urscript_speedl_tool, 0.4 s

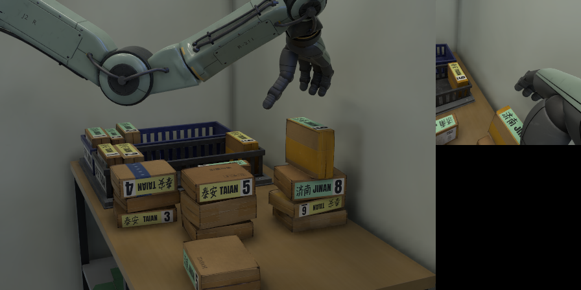R 143 243 1204, -24 96 17, 55 -1 84, 115, tips 19 -34 136, 27 145 136, 5 146 136, -16 147 131. Base. Camera 521, 0 27 96, 100 1 0

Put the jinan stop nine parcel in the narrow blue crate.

speedl(in_tool([-0.033, 0.032, -0.009, 0.20, -0.53, -1.07]), a=5)
rq_move(0)
set_thumb([0.000, 0.000, 0.000])
set_index([0.000, 0.000, 0.000])
set_middle([0.000, 0.000, 0.000])
set_ring([0.000, 0.000, 0.000])
set_base([0.000, 0.000, 0.000])
